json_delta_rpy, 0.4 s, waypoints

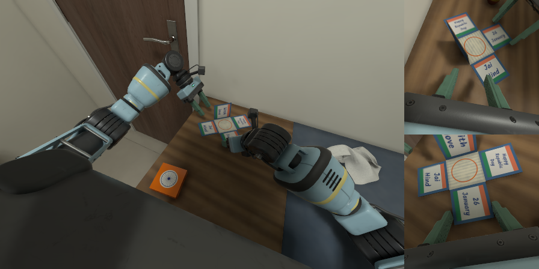R 527 16 19, 49 34 -80, 57 -82 -1, 76. L 621 175 55, -6 -64 -76, -99 11 -1, 50. Base. Camera 207 27 448, 57 22 -80, 36 -93 0

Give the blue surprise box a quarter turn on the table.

{"right": {"position": {"x": -12.0, "y": 23.0, "z": 0.0}, "rotation": {"roll": 0.0, "pitch": 0.3, "yaw": -14.6}, "grip": 0.64}, "left": {"position": {"x": 0.0, "y": 0.1, "z": 0.1}}, "base": {"forward": -0.1, "left": 0.2, "turn_left": 0.0}}
